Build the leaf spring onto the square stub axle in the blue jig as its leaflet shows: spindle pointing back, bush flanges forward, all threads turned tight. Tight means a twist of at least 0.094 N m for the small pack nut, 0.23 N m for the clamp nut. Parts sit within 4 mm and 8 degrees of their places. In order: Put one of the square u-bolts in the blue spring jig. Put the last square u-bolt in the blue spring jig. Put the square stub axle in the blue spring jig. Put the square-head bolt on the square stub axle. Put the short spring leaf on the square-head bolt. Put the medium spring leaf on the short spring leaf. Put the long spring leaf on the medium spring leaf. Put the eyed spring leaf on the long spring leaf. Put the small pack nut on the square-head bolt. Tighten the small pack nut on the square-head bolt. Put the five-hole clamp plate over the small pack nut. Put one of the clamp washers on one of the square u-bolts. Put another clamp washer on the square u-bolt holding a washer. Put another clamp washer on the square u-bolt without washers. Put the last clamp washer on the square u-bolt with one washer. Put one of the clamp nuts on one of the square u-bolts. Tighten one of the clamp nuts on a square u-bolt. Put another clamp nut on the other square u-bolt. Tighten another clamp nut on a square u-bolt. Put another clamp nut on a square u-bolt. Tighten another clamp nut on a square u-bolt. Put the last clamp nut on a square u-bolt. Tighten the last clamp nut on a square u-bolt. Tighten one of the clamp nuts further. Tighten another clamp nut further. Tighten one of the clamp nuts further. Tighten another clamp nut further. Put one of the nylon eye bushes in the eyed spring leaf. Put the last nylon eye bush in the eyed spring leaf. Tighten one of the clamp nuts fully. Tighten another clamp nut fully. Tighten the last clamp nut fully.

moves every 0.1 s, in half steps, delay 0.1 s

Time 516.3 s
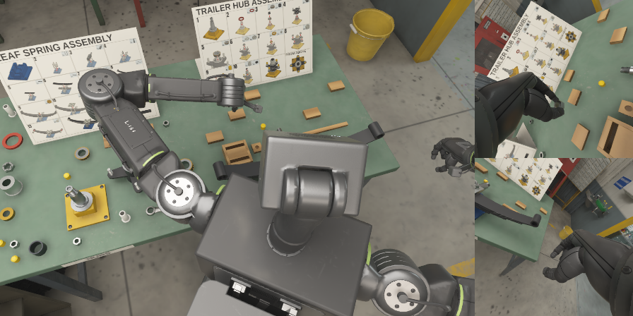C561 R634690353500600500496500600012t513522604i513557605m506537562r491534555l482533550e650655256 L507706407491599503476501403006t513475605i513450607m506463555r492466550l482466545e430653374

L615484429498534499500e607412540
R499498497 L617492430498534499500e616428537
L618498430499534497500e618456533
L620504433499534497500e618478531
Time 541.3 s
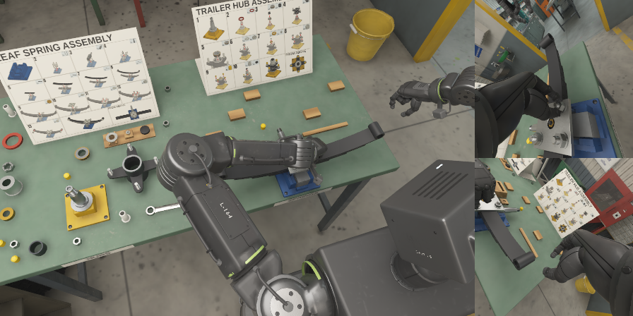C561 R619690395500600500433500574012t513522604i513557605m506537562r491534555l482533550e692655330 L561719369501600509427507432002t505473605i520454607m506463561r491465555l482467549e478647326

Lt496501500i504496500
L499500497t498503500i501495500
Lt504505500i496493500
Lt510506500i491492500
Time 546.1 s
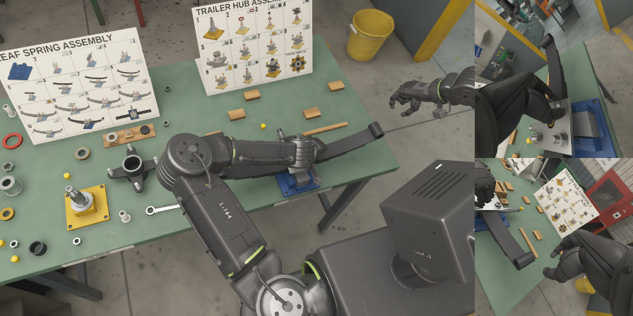C561 R619690395500600500433500574012t513522604i513557605m506537562r491534555l482533550e692655330 L561719369501600509427507432009t514477605i513447607m506463561r491465555l482467549e478647326

Lt498492499
Li502509498
Lt497492498i503509497
Lt497491498i504509497
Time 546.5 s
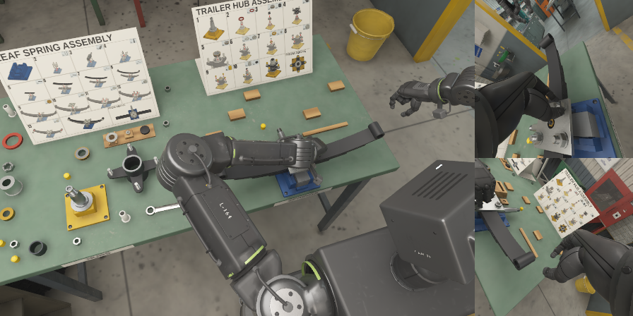C561 R619690395500600500433500574012t513522604i513557605m506537562r491534555l482533550e692655330 L561719369501600509427507432006t513475605i513449607m506463561r491465555l482467549e478647326

Lt496490498i504509497
Li503510498
Lt498489499i502510498
Li501510498
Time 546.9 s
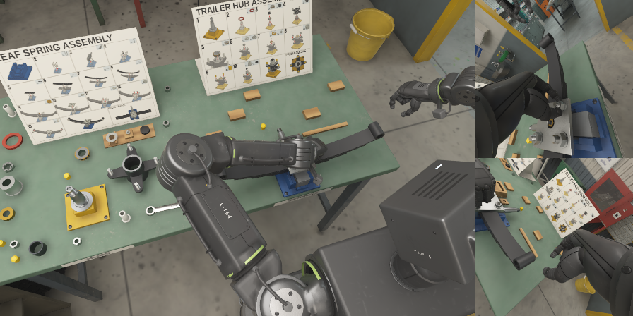C561 R619690395500600500433500574012t513522604i513557605m506537562r491534555l482533550e692655330 L561719369501600509427507432004t507474605i519451607m506463561r491465555l482467549e478647326

Lt497497500i503503500
Lt496499499i504500499
Lt495501500i505498500
Lt497502500i502496500
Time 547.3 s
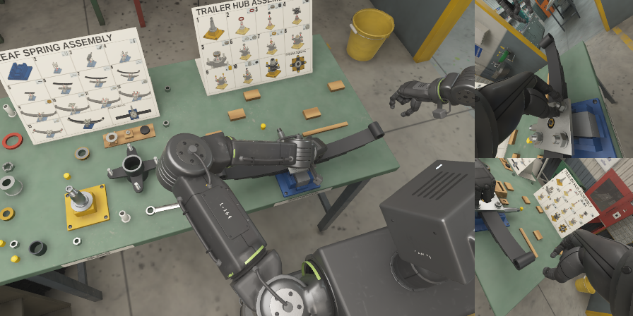C561 R619690395500600500433500574012t513522604i513557605m506537562r491534555l482533550e692655330 L561719369501600509427507432002t503473605i523453607m506463561r491465555l482467549e478647326

Lt503505500i498493500
Lt509506499i492491500
Lt513505500i489492500
L499500497t510502499i491496499
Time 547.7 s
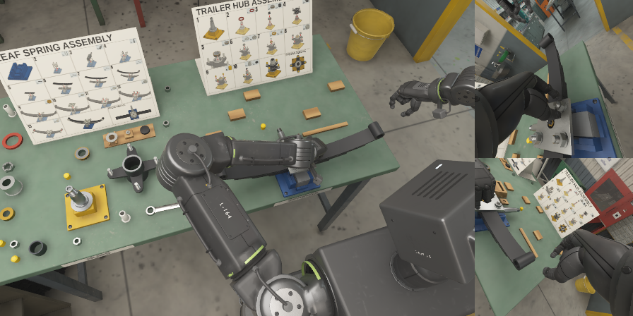C561 R619690395500600500433500574012t513522604i513557605m506537562r491534555l482533550e692655330 L561719369501600509427507432009t506477605i519449608m506463561r491465555l482467549e478647326

Lt506497499i496502499
Lt502492499i500508499
Lt500490498i501511498
Lt498491499
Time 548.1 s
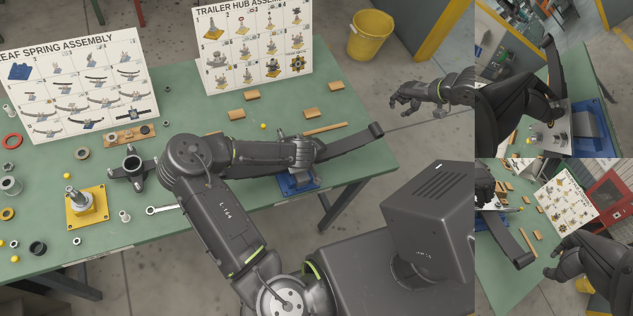C561 R619690395500600500433500574012t513522604i513557605m506537562r491534555l482533550e692655330 L561719369501600509427507432007t514476605i513448607m506463561r491465555l482467549e478648326

hold
Lt497492499i502509498
Lt497491498i503509497
Lt497491498i505510497
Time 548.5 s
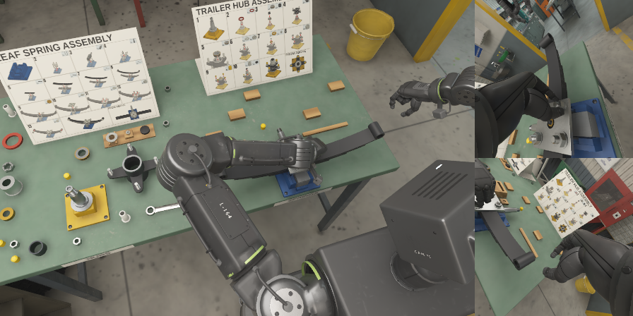C561 R619690395500600500433500574012t513522604i513557605m506537562r491534555l482533550e692655330 L561719369501600509427507432006t512475605i513449607m506463561r491465555l482467549e478648326

Lt497490498
Lt497489498i503510498
Li502510498
Li501510498
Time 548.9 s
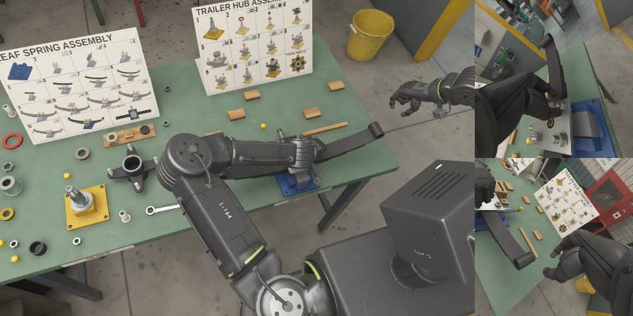C561 R619690395500600500433500574012t513522604i513557605m506537562r491534555l482533550e692655330 L561719369501600509427507432003t506473605i519451607m506463561r491465555l482467549e478648326

Lt497498500i503502500
Lt495501500i504498500
hold
Lt500504500i500495500
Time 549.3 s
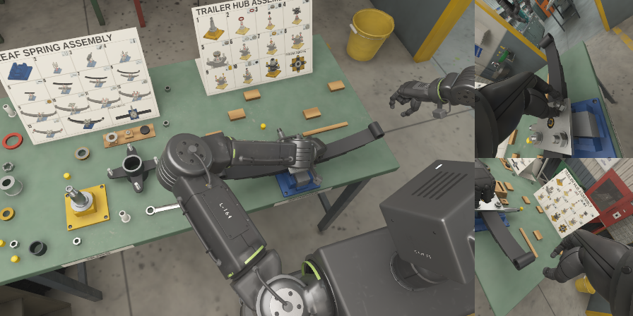C561 R619690395500600500433500574012t513522604i513557605m506537562r491534555l482533550e692655330 L561719369501600509427507432002t502473605i524453607m506463561r491465555l482467549e478648326

Lt507506500i494492500
Lt512506500i490492500
Lt512504500i490493500
Lt507499499i494498499
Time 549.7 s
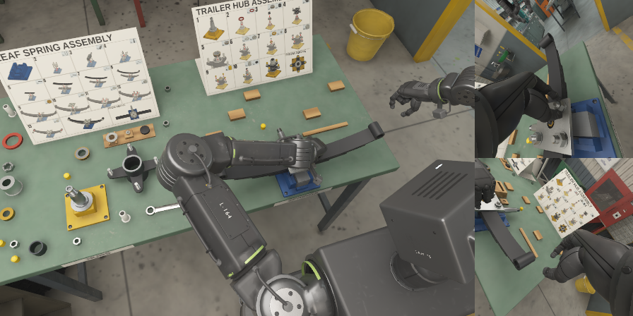C561 R619690395500600500433500574012t513522604i513557605m506537562r491534555l482533550e692655330 L561719369501600509427507432009t509478605i517449608m506463561r491465555l482467549e478648326

Lt503494499i498504498
Lt501490499i501508498
Lt498491499i501509498
hold
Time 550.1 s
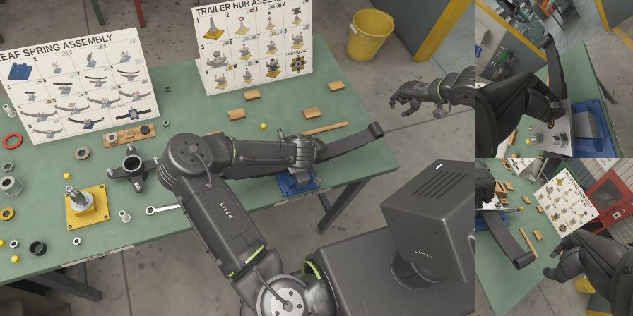C561 R619690395500600500433500574012t513522604i513557605m506537562r491534555l482533550e692655330 L561719369501600509427507433007t514476605i513449607m506463561r491465555l482467549e478648326

Lt497491498i501508498
Lt497491498i503509497
Lt497490498i504509497
Lt496490498i504509497
Lt496489498i503509497
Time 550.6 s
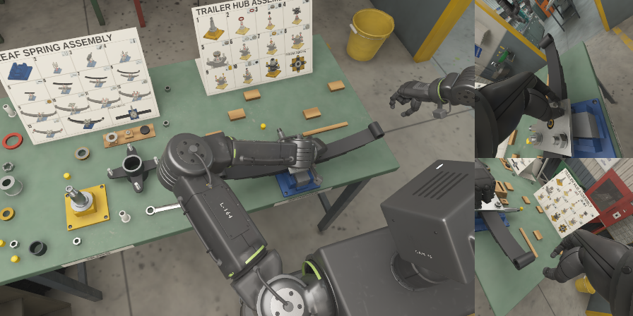C561 R619690395500600500433500574012t513522604i513557605m506537562r491534555l482533550e692655330 L561719369501600509427507433006t512476605i516450607m506463561r491465555l482467549e478648326

Lt497488498i502509497
Lt498488498
Lt495496499i502500500
Lt494498499i503497500
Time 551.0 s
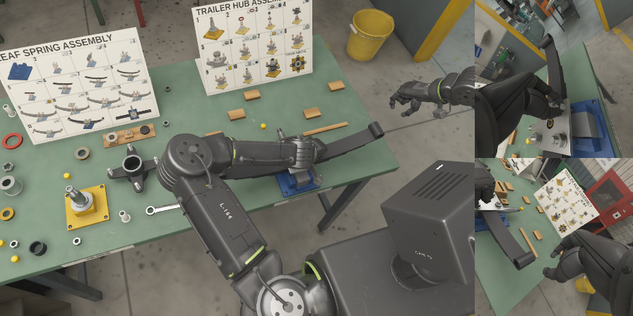C561 R619690395500600500433500574012t513522604i513557605m506537562r491534555l482533550e692655330 L561719368501600509427507432002t506474606i521455606m506463561r491465555l482467549e478648326

Lt494500499i505495500
Lt498502499i502494500
Lt504505500i497492500
Lt510506500i491491500
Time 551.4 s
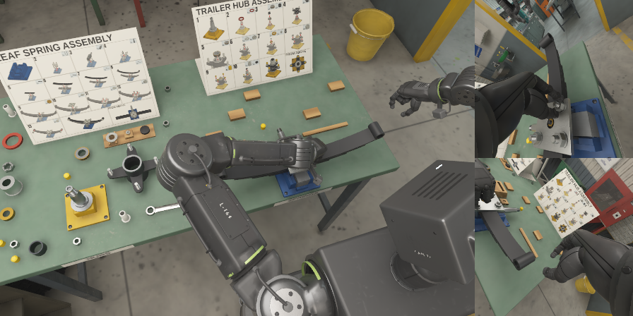C561 R619690395500600500433500574012t513522604i513557605m506537562r491534555l482533550e692655330 L561719369501600509427507432002t500473605i524454607m506463561r491465555l482467549e478648326

Lt513505500i489493499
Lt509501500i492498500
Lt505496499i497504499
Lt501491499i500510499
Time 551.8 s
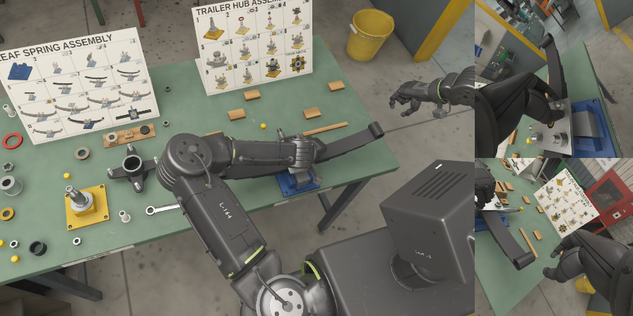C561 R619690395500600500433500574012t513522604i513557605m506537562r491534555l482533550e692655330 L561719369501600509427507432012t513479605i513445607m506463561r491465555l482467549e478648326

Lt501489498i502511498
Lt498491499
hold
Lt498492499i502509498
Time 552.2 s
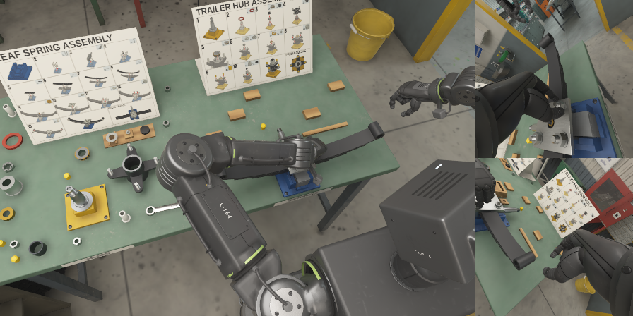C561 R619690395500600500433500574012t513522604i513557605m506537562r491534555l482533550e692655330 L561719369501600509427507432006t513475605i514449607m506463561r491465555l482467549e478648326

Lt498491498i503509497
Lt497491498i504510497
Lt496490498
Lt497489499i503510498
Li501510498
